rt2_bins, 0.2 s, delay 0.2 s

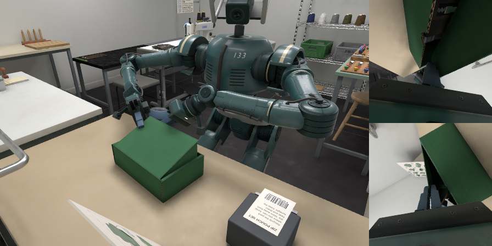R 484 -91 112, 52 83 -20, -31 -4 -95, 5. L 438 -53 103, 46 -68 -58, 77 -2 63, 0. Base. Camera 929 487 501, -67 -58 -47, -65 76 -1

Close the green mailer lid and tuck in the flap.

0 128 128 128 128 128 128 255 139 143 143 130 162 130 255 128 128 128
